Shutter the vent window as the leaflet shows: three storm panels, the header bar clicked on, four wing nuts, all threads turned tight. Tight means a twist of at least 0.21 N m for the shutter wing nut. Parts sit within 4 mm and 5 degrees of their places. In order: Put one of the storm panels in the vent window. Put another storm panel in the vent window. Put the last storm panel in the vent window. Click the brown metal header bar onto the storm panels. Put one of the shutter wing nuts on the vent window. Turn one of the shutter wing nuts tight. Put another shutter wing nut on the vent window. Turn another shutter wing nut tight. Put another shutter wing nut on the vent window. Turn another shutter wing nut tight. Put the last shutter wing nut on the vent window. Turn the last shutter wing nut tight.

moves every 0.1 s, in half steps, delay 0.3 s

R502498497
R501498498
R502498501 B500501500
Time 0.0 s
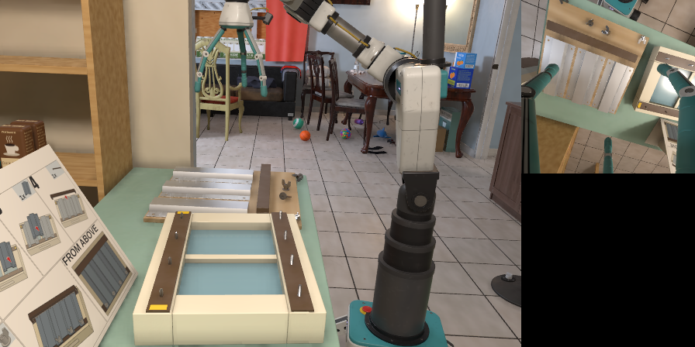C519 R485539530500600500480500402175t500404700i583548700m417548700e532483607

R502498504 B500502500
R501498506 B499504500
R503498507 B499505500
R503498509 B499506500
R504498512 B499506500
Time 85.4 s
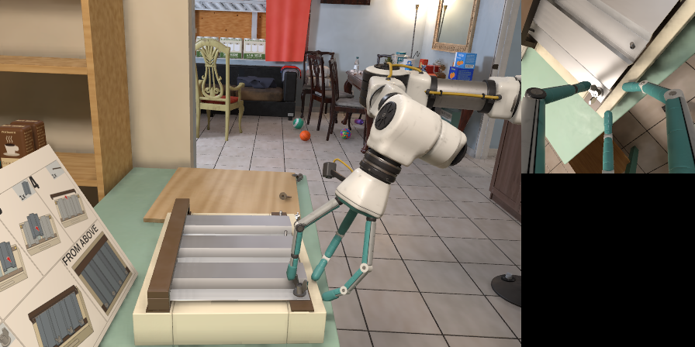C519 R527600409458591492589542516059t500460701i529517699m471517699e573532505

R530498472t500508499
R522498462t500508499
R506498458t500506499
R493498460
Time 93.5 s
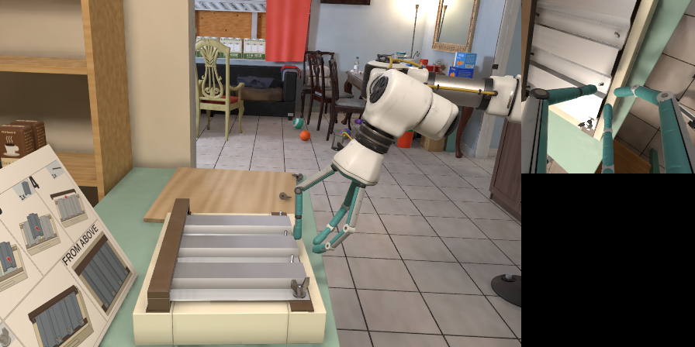C519 R527593435463593503591537480039t500471698i521512698m479512698e577530521

R485498669482572465500
R485496669485572464500
R486498668489568466500e551500569
R487502670492560471500e548500562
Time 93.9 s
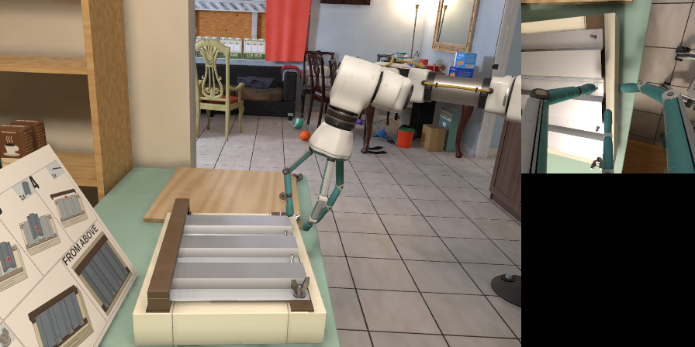C519 R525593461480598502583518446050t500469699i527516700m473515699e586532538

R488510669497544479500e552502563
R490516670499528487500e555508562
R492522669500514493500e559512563
R494526670e560516558
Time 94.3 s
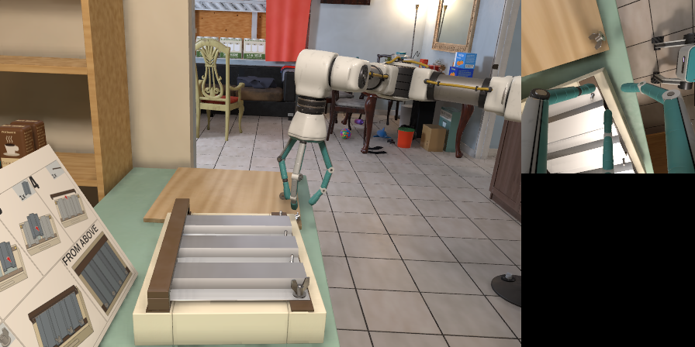C519 R524594487497600500562502422050t500469699i527516700m473515699e594532549

R494528670e560516554
R492530669
R492528667
R493526658
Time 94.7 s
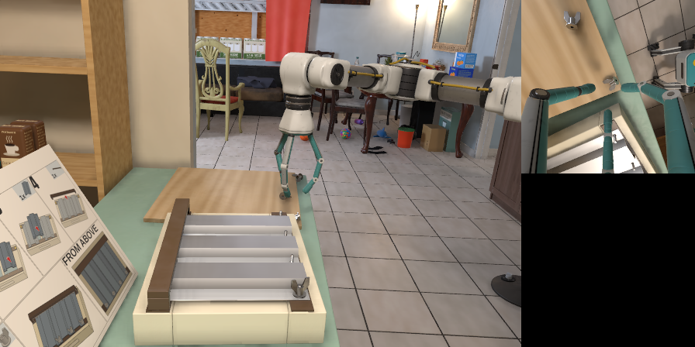C519 R523598513500600499557499418050t500469699i527516700m473515699e603534558

R496522631
R498516599
R500508559
hold
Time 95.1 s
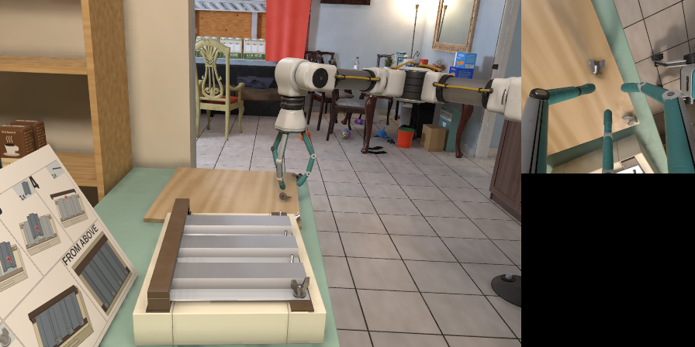C519 R521603538500600499557499418050t500469699i527516700m473515699e610536563

hold
hold
hold
hold
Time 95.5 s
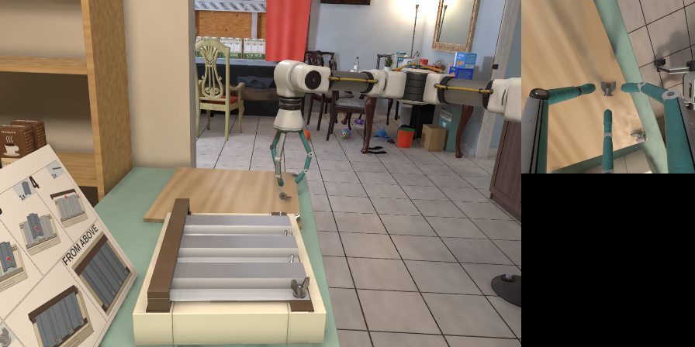C519 R521604545500600500557500418050t500469699i527516700m473515699e611537564

R511506512500502500500
R520516528500506500500
R523526534e525506516
R521530530500506500500
R514528519
R507526507
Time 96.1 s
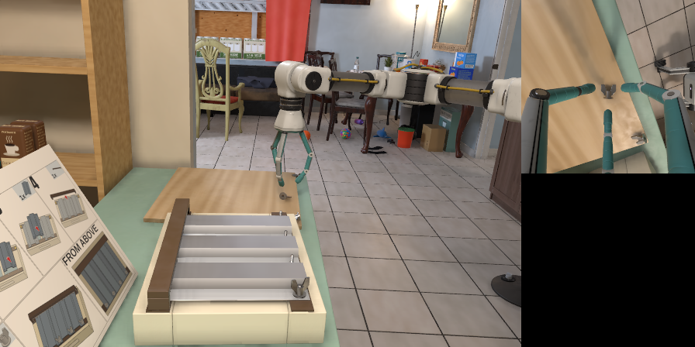C519 R523605548500600500556500417050t500469699i527516700m473515699e614538566

R502518497
R498510492
R494502484
R493498478
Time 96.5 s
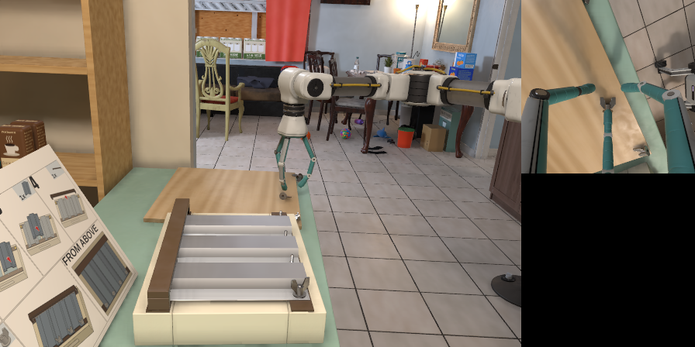C519 R524610551500600500555500416050t500469699i527516700m473515699e615538567

R490498472
R488500471
R488504471
R490510472
